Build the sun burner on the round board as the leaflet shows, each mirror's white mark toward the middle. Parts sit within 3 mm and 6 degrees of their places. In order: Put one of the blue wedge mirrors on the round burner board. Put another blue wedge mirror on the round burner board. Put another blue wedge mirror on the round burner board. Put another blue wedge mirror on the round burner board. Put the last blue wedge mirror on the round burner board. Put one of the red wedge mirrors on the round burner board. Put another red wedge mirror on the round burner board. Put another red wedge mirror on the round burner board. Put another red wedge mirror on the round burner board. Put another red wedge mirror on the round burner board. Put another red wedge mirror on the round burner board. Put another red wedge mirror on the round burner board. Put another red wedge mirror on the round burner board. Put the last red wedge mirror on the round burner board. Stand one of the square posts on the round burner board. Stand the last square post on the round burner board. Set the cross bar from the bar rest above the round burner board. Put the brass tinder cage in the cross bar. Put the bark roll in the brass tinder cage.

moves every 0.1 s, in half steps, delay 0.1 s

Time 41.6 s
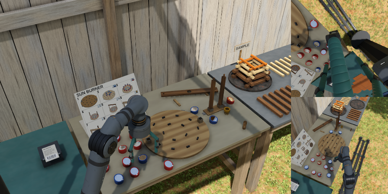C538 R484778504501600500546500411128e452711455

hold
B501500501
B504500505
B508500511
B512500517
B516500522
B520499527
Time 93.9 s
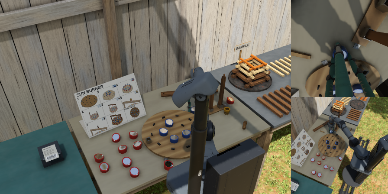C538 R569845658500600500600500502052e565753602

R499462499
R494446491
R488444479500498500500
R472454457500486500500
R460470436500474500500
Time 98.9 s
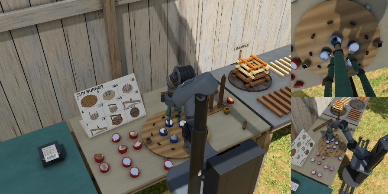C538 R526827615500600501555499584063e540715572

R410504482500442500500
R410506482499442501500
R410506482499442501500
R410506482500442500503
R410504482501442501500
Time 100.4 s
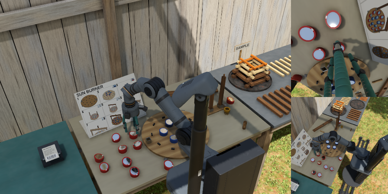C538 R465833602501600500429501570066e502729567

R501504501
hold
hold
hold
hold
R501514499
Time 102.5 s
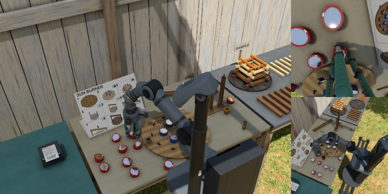C538 R466845602500600500429499571052e499734570

R500502500500502500504
hold
hold
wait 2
R500478500
R500454500
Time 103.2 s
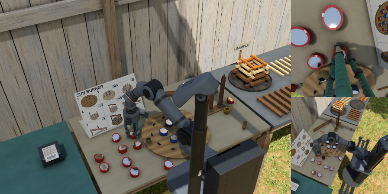C538 R466845601499600500430500571052e499734570

R499430499
R504422496499498499500
R527434485499492499500
R554458473500484500500
R577480462500476500500
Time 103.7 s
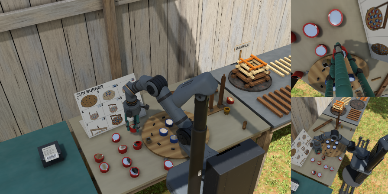C538 R469828599499600501427499568052e505725565

R590492452499470499500
R593500449499468499500
R593504449499470499500
R594504448497470497500
R596504449497470497500
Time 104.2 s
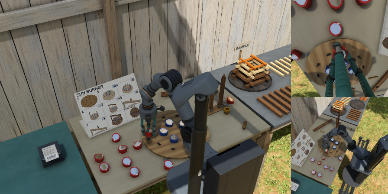C538 R493827587499600501411498546052e522712557

R594504451499470499500
R591504451499470499500
R589506451499466499500
R583512456499466499500
R567522466499478499500e545504504
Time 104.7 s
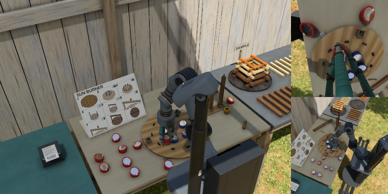C538 R518828574499600501401499517052e539705550

R547530477e532512516
R524526488e514514517
R507518496e504512513
R499510499e498508507
Re500506503
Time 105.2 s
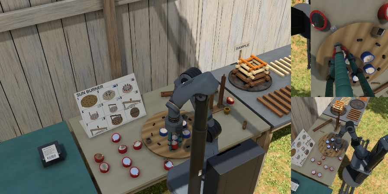C538 R527834569500600501401500510052e545707552

hold
R500500500
hold
hold
R500512497500502500500
R499522496500506500500
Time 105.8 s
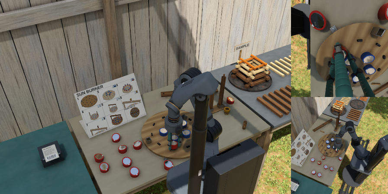C538 R527835569499600501401499511052e545707553

R497522497e488516511
R499518499e496512507
R501514499e496512507
R500512500e501512504
R500510500
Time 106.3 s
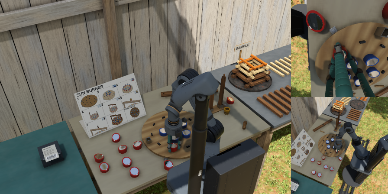C538 R527840569499600501401499513052e542711555

R500506500
hold
R500502500
hold
hold
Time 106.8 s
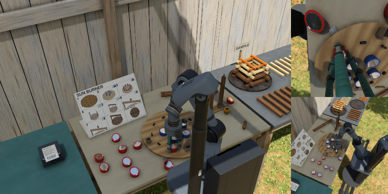C538 R526841569499600500401499513052e542712556

R500500500
hold
hold
hold
R500500500500500500512
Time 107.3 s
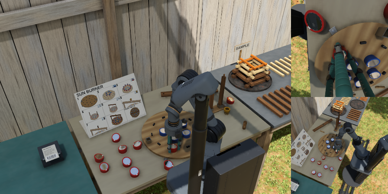C538 R526841569499600501401499513052e542712556

hold
hold
hold
hold
hold
R500482500
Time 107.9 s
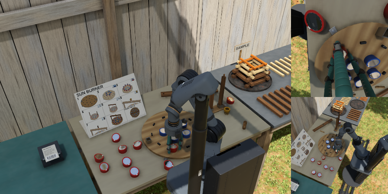C538 R526841569499600501401499513064e542712556

R500462500e536482474
R500442500e554476461
R500432497e559476457
R495444486497506500500e547482463
R489464469497514500500
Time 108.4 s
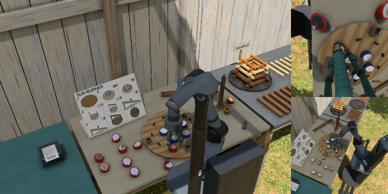C538 R526830569499600501401499513064e553707548

R485486450499532499500
R481502437499550499500e499502473
R480512430499558499500e492508472
R484516429499558499500e483508474
R483518436497558500500e483512477
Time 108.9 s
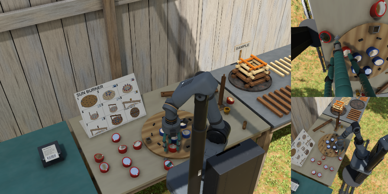C538 R522826555500600501411500546064e555706540

R483520445499556501500e486512477
R487522452499536501500e482512481
R491524459
R493522476
R497516491
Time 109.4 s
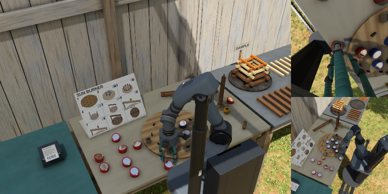C538 R519832541500600501434500576064e550709534

R499510499
hold
hold
hold
R500514500
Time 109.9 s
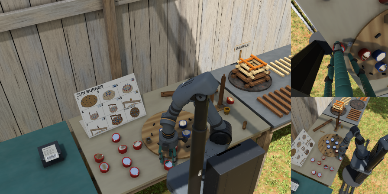C538 R518834539500600500434500575064e547710534

R500530497500502500500
R500538497
R500538497
R501534499
R500526500
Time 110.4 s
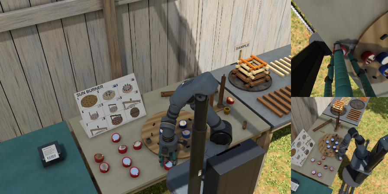C538 R518842539500600500435501576064e541714535

R500514500
R500504500
hold
R500498500501500501482
hold
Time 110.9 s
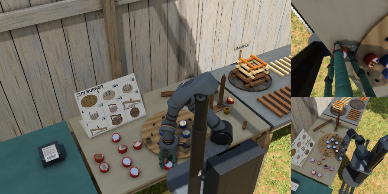C538 R518846539500600500435500576064e539717535

R500500500500500500500
hold
hold
hold
R500500500500500500493
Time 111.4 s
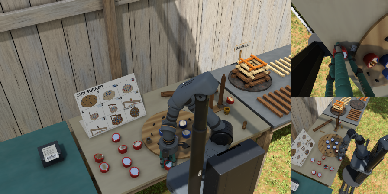C538 R518845539500600500435500576052e539716535

R500500500500500500504
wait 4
R500482500
R500460500
R499444501
R497436508
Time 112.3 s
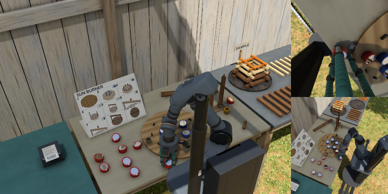C538 R518839539499600500435500576052e542713535

R487446532499494499500
R476462559499488499500
R470482579501484499500
R467494590503480500500
R465498593503480500500
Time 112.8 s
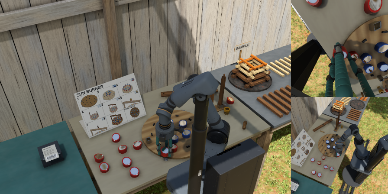C538 R513829552500600499428501569052e548709539

R464500596503480500500
R464500596503480500500
R466500594501482501500
R467500593501482501500e479528548
R466500594503480500500e478534546
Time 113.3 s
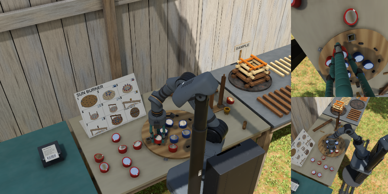C538 R504828577500600499417501555052e540714553

R467504593504478501500e472534549
R467510584504480501500
R475520563503486500500
R484526541
R493524521
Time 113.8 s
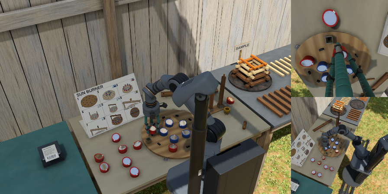C538 R496831598501600500409501541052e532723566

R498516507
R500508500
R499504499
hold
R500502500
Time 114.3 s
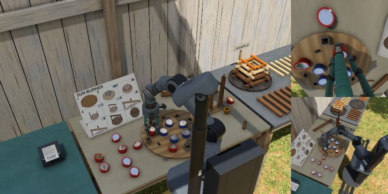C538 R495835600501600501409500541052e531726568

hold
hold
R501510499
R500522497500498500500
R499526499
R500524500
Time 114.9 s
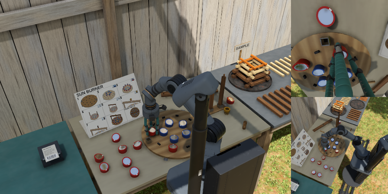C538 R495837600501600500409500541052e530728569

R500518500
R501512499
hold
R500502500
hold
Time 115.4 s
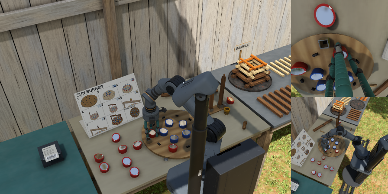C538 R495841600500600501408500540052e529730570

hold
R500500500500500500512
hold
hold
hold
hold
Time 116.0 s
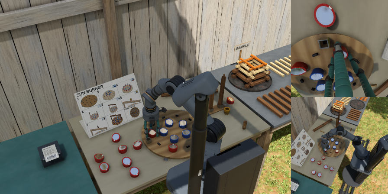C538 R495841600500600501408500540064e529730570

hold
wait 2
R500482500
R500462500
R496444499
R487442498
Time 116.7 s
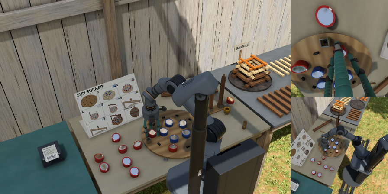C538 R495837600500600501408500540064e530727569

R460454499500504500500
R434472497500508500500
R414490494499510499500
R403502494499510499500
R400508494500512500500
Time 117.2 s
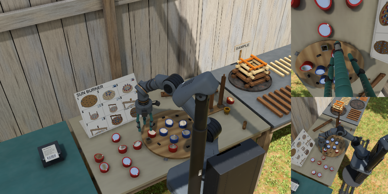C538 R483827599500600500410500545064e523726566

R401508493501512501500
R401508493501510501500
R401508493501510501500
R403510494501512501500
R407510496501514501500
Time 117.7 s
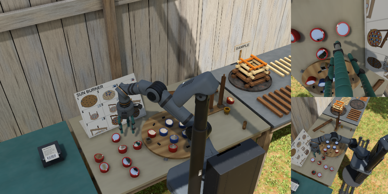C538 R456829597500600499416501554064e502737566

R424514496
R446518496
R473518501
R491514503
R500508503
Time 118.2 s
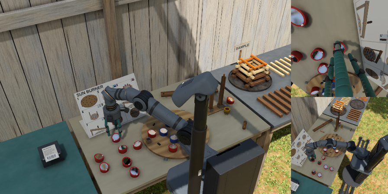C538 R438833595501600499419501559064e487748564

R500504500
hold
R500502500
R500500500500502500500
R500500500
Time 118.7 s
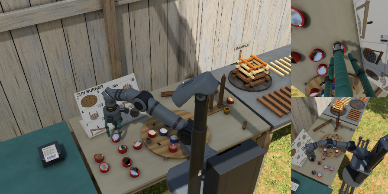C538 R438834596500600500419500559064e487749564

hold
R500502500
R501514499
R501528499
R501536499e501524504
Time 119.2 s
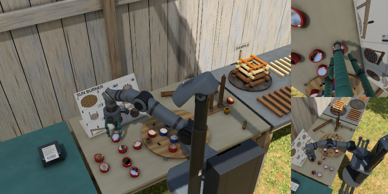C538 R438836595500600500420500560064e487749565

R500538500
R500534500
R500526500
R501514499
R500504500
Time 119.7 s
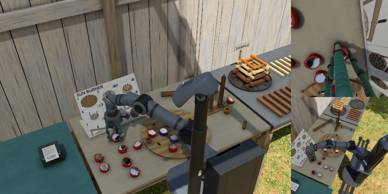C538 R439845595500600500420500559064e487755565

hold
R500500500500498500482
hold
R500500500
hold
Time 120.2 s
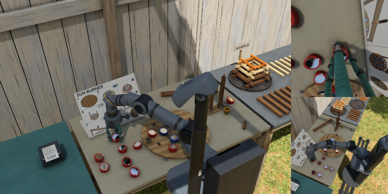C538 R439845595500600500419500559057e487755565

hold
hold
R500500500500500500493
R500500500500500500504
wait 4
R500480500
R500456500
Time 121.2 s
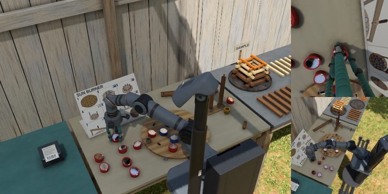C538 R439845595500600500419500559052e487755565

R500432500
R506424500
R530434508499502499500
R555456516499504499500
R580476525500508500500
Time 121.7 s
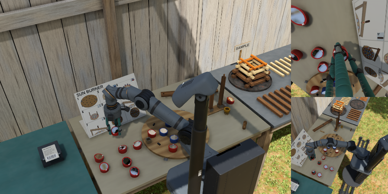C538 R441829596500600500419500559052e490745564

R596490530500512500500
R601498530497514500500
R603502529499512499500e580476520
R600502529499510499500e578478517
R603502529499510499500
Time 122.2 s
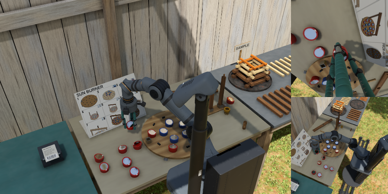C538 R465826604499600500426499567052e510734569

R601502530499512499500
R600502531500512500500
R603502531500510500500
R603502529500510500500
R601502530500512497500
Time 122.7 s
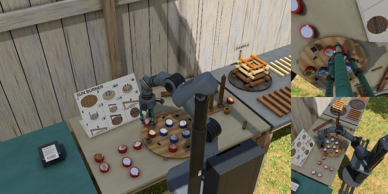C538 R493827612499600500433499574052e530727573

R600502531500510497500
R601502530500510500500
R601502530500512500500
R601502530500512500500
R599502530499510499500
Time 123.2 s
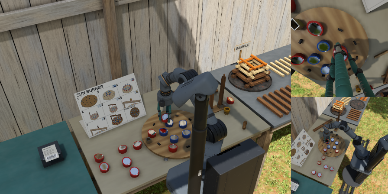C538 R521827620499600500441499581052e547724576

R601502530499510499500
R601502530501512499500
R599506530501514499500
R594510528501512499500
R572520522500508500500
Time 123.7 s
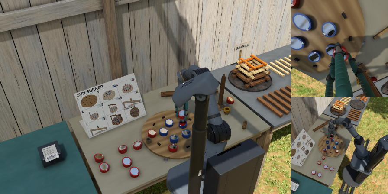C538 R548828629500600500450500587052e563725580

R546528514
R523526506
R507518502
R500508500501500499500e503508500
R497504500
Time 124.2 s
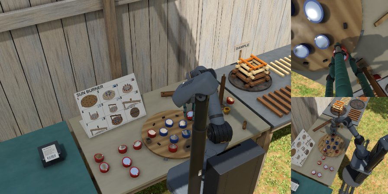C538 R559834632500600500453500588052e569728584

R500502500
hold
hold
hold
R499510501
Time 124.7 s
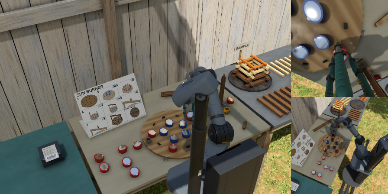C538 R559835632500600501453500588052e570729584

R499522501
R499524501500498500500
R500518500
R500512500
R500510500
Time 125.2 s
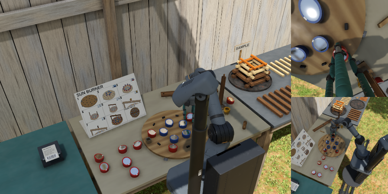C538 R559839633500600500452500588052e569731585

R500510500
R500508500
R500504500
hold
hold
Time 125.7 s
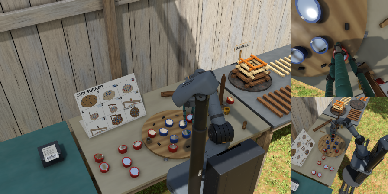C538 R559841633500600500452500588052e569733586

R500502500500500500511
hold
hold
hold
hold
hold
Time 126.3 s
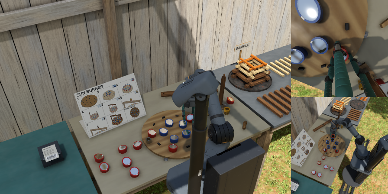C538 R559842633500600500452500588063e569733586

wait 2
R500480500
R500456500
R500436500
R494426497
R473438487500498500500
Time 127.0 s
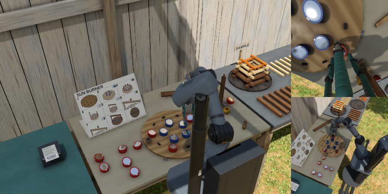C538 R559833632500600501452499588063e570728583

R450460474499492499500
R427482462499484499500
R414496455499480499500
R410504450499478501500
R410506450499478501500
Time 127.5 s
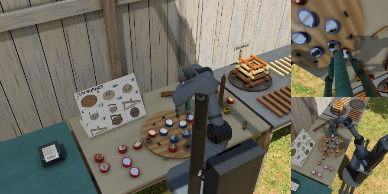C538 R545824625500600501444499583063e562721576

R410506450500480500500
R409506452500480500500
R409506452499480501500e454506481
R412506452497482500500
R412506452499482501500
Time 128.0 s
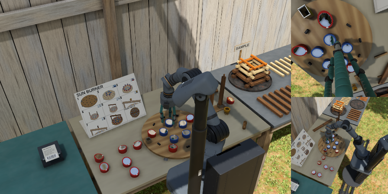C538 R520825611500600501429499570063e548720570

R409506452500480500500
R410508450500480500500
R410506450499480501503
R412506452499480501500
R409506452500480500500
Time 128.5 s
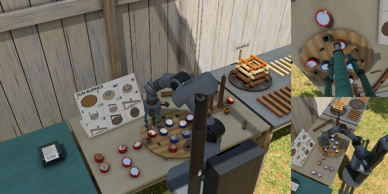C538 R496827598500600500417500556065e533722565

R409506452500482500500
R409506452500480503500
R412508452499480501500
R412506452500480500500
R410508453501478501500
